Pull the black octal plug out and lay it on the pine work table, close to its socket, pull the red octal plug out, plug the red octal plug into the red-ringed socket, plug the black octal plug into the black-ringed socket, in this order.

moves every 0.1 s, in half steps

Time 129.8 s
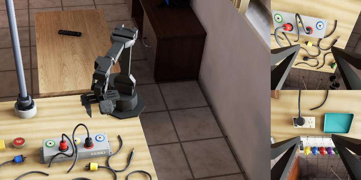C540 R302813507500600501596500529066 L479803571500600501596499528066

R501490498497500498500 L500488500497500501485
L499500490494516499500
L498520476490542497500
L496526466482570499500
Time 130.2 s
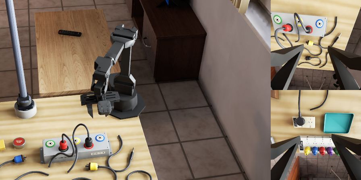C540 R302813507500600501596500529066 L479804569501600498599499516051

L495522465474592501500
L494514469469606503500
L495508472466612508500
L493508475467614513500
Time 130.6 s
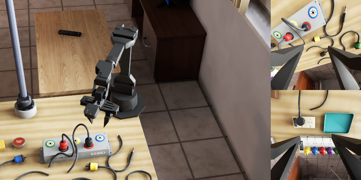C540 R302813507500600501596500529066 L477810564494599487591500458051

L492518477474614517500
L492522477478614522500
L491514476481612526500
L490518478485612531500
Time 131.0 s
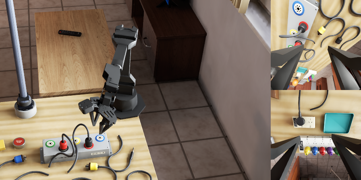C540 R302813507500600501596500529066 L476813561474596487545500411051

L489520482491612532500
L490520485496612535500
L492520486501614535500
L490522490506614533500
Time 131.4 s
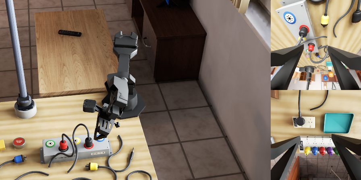C540 R302813507500600501596500529066 L474818559456589509482501402051

L491524492512616532500
L490526497515616529500
L492530498522616526500
L489538503524612523500
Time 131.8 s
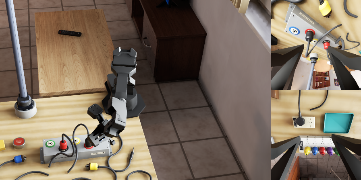C540 R302813507500600501596500529066 L473824559460580545427502432051

L485548510525604517500
L480550523518580513500
L475546541508550507500
L477530540
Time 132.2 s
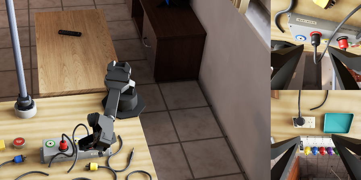C540 R302813507500600501596500529066 L471833563478572566405501468051

L485516531
hold
hold
L496474502490502501497
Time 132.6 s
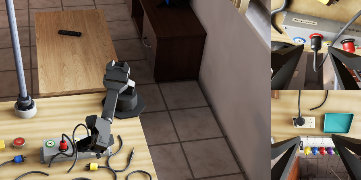C540 R302813507500600501596500529066 L470837566480571568405502469051

L490476513
L485482526491502500500
L482492536
L482502540490502501500
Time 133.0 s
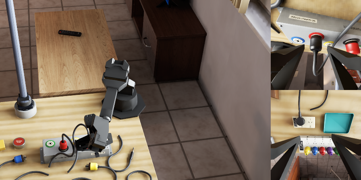C540 R302813507500600501596500529066 L468838569481571568405503470048

L483508539
L484508537491500504495
L486502529
L488494521
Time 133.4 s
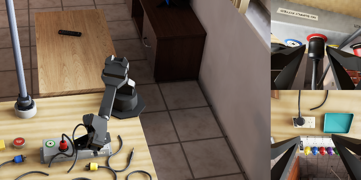C540 R302813507500600501596500529066 L466844576481571568405503470043

L491486511
L493480505491502504460
L493476501491502504460
L494474499491500504466
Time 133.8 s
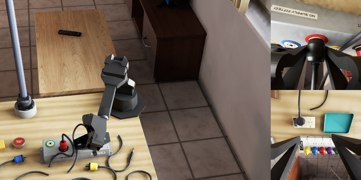C540 R302813507500600501596500529066 L466846577481571568405503470029

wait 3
L493454496488500509500
L488434493485500514500
L488426493488500509500
L486422492488498505500
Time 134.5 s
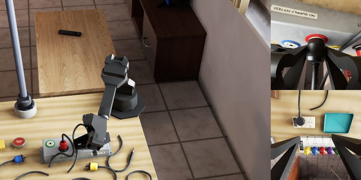C540 R302813507500600501596500529066 L466845577480571568405502470029

L486420492488498509500
L486424492484500516500
L487426490482500511500
L488428489484500505500
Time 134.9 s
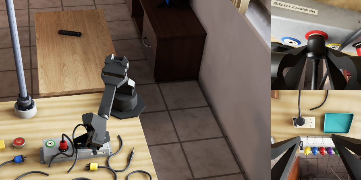C540 R302813507500600501596500529066 L465844577481570569405503470028

L488428489483500506500
L490428490482500511500
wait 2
L494434485482500511500
L498436483483500509500
L500420484484500507500
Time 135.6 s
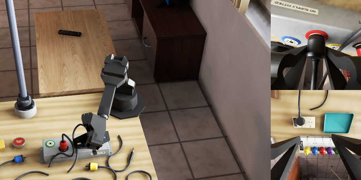C540 R302813507500600501596500529066 L465844577482570569405505470028

L499404486
L499402486
hold
hold
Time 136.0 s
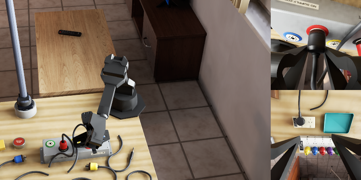C540 R302813507500600501596500529066 L466841577482568571404505471028

hold
L498446487484498505500
L499464490488498505513
L498468492489498503500
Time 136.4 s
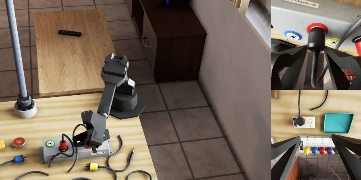C540 R302813507500600501596500529066 L466840577482569570405505471038

L498476492
hold
L498482492
L501506494494500503500
L502528492
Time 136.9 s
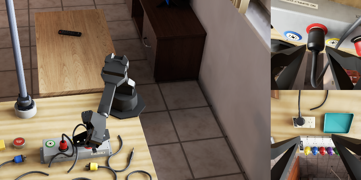C540 R302813507500600501596500529066 L465841577482570569405504471040

L504530489
L505524487496500502500
L504510489496500502500
hold
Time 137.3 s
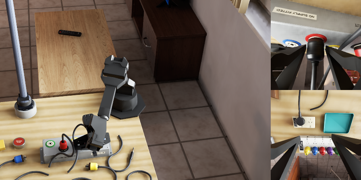C540 R302813507500600501596500529066 L466845576481570568404503471040

L500496491
L500496491496500502460
hold
hold
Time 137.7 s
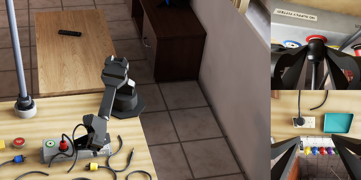C540 R302813507500600501596500529066 L466845576481571568404502471031

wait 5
L502466492492498507500
L507442492487498511500
L507436492486498513500
L504434493
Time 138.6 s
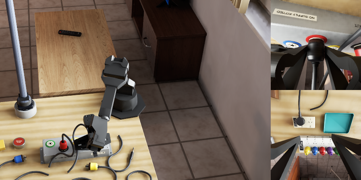C540 R302813507500600501596500529066 L466845576480570569404501471030

L488430493487498506500
L471426495487500502500
L468426496
L471428495
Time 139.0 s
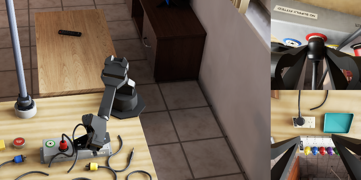C540 R302813507500600501596500529066 L466844576482570569405505470030

L491432492486502513500
L507436492484502516500
L509436492483500518500
L507436492
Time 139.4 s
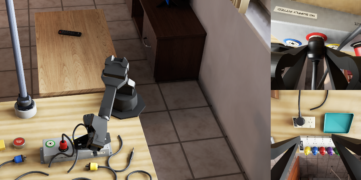C540 R302813507500600501596500529066 L466844576480569569404501471030

L488434493484500507500
L473430494486500501500
L478430494485500503500
L485432494
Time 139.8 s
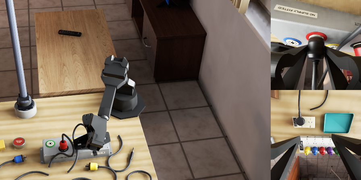C540 R302813507500600501596500529066 L466844576481570569405504470030

L490432494
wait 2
L499432493483500513500
L507430492
L509430492
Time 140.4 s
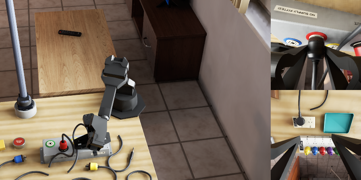C540 R302813507500600501596500529066 L466844576480569569404502471030

L507430492
L490428494484500507500
L472426496485500503500
L468424496
